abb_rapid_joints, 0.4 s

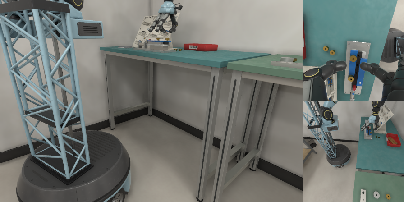R joints -22 44 -67 112 49 58 128, 591 -267 971, 0 -1 -100, -96 27 0, 35, tips 0 -31 158, 30 124 157, 0 28 160, -30 123 158. Torso joints 481. Base. Camera -510 -825 951, 80 49 -35, 53 -85 1
MoveAbsJ [-22.2,44.2,-66.7,112.3,48.7,57.8,127.8], vmax, fine, tool0;
g_MoveTo 35.4;
Set_thumb [0.0,-30.6,158.1];
Set_index [30.3,124.2,157.2];
Set_middle [0.0,28.1,159.8];
Set_ring [-30.3,123.4,158.2];
Set_torso [480.6];
Set_base [0.0,0.0,0.0];

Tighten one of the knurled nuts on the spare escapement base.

MoveAbsJ [-22.3,44.1,-66.9,112.2,48.4,58.1,128.0], vmax, fine, tool0;
g_MoveTo 35.7;
Set_thumb [0.0,-30.5,158.1];
Set_index [30.3,123.7,157.6];
Set_middle [0.0,28.9,159.8];
Set_ring [-30.3,125.5,156.7];
